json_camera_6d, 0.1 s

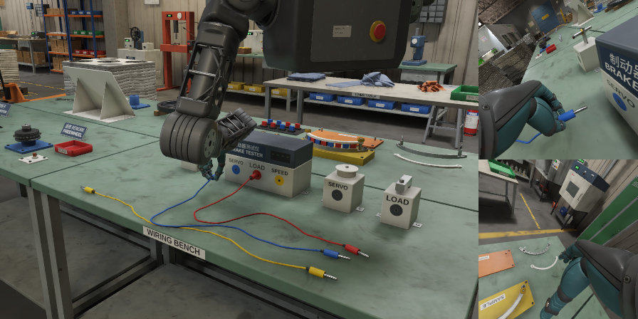R 469 -401 1559, -8 93 37, 100 6 6, 96, tips 15 -12 123, 21 106 124, 4 106 125, -13 107 122. L -85 52 1347, -1 91 41, 89 19 -41, 8, tips 15 -34 124, 23 -58 126, 7 -56 125, -10 -42 56. Base. Camera 536, 1 -95 -32
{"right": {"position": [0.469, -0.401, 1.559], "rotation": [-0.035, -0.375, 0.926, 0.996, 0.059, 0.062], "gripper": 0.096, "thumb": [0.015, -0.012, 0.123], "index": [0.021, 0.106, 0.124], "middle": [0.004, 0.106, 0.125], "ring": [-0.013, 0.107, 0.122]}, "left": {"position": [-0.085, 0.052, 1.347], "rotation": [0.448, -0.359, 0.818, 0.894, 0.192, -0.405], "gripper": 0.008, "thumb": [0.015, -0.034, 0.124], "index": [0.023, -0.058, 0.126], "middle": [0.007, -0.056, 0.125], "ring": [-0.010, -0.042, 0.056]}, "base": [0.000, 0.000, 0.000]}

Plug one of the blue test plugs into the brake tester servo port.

{"right": {"position": [0.469, -0.401, 1.559], "rotation": [-0.035, -0.375, 0.926, 0.996, 0.059, 0.062], "gripper": 0.096, "thumb": [0.015, -0.012, 0.123], "index": [0.021, 0.106, 0.124], "middle": [0.004, 0.106, 0.125], "ring": [-0.013, 0.107, 0.122]}, "left": {"position": [-0.072, 0.055, 1.346], "rotation": [0.488, -0.324, 0.810, 0.873, 0.169, -0.458], "gripper": 0.000, "thumb": [0.017, -0.056, 0.116], "index": [0.021, -0.046, 0.121], "middle": [0.005, -0.047, 0.120], "ring": [-0.010, -0.042, 0.057]}, "base": [0.000, 0.000, 0.000]}
